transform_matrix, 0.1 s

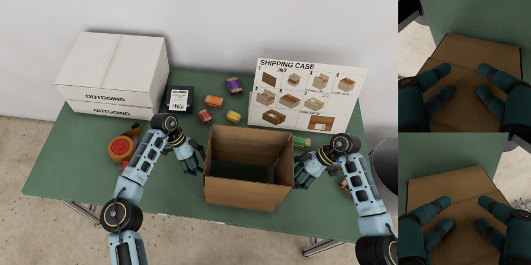R 566 -120 147, -26 52 -81, -96 -1 29, 35, tips 19 -26 131, 19 25 131, -19 25 131, -19 -26 131. L 560 202 147, -24 -53 -81, 96 2 -29, 35, tips 19 25 131, 19 -26 131, -19 -25 131, -19 26 131. Base. Camera 173 115 1062, 50 11 -86, 17 -99 -2
right matrix: -0.143 -0.956 -0.258 0.566 -0.852 -0.014 0.523 -0.120 -0.504 0.294 -0.812 0.147; gripper: 0.035; thumb: 0.019 -0.026 0.131; index: 0.019 0.025 0.131; middle: -0.019 0.025 0.131; ring: -0.019 -0.026 0.131
left matrix: -0.167 0.957 -0.237 0.560 0.846 0.016 -0.532 0.202 -0.506 -0.289 -0.813 0.147; gripper: 0.035; thumb: 0.019 0.025 0.131; index: 0.019 -0.026 0.131; middle: -0.019 -0.025 0.131; ring: -0.019 0.026 0.131
base: 0.000 0.000 0.000

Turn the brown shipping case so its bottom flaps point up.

right matrix: -0.150 -0.951 -0.270 0.564 -0.849 -0.016 0.529 -0.114 -0.507 0.308 -0.805 0.136; index: 0.019 0.026 0.131; middle: -0.019 0.027 0.132; ring: -0.019 -0.025 0.131
left matrix: -0.177 0.952 -0.250 0.559 0.846 0.018 -0.533 0.197 -0.503 -0.306 -0.809 0.137; gripper: 0.034; thumb: 0.019 0.026 0.131; index: 0.019 -0.025 0.131; middle: -0.019 -0.026 0.131; ring: -0.019 0.025 0.131
